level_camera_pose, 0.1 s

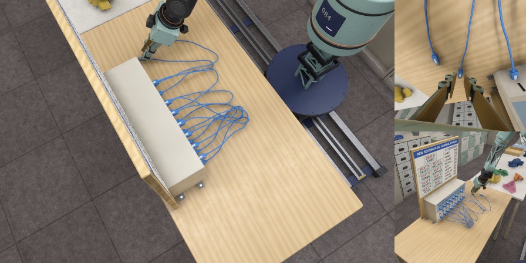R -231 1037 711, -50 87 3, -6 0 -100, 26. Camera 1093, -2 94 33, 100 2 0
R442759428450587503494500400026

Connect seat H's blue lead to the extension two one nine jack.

R442761428
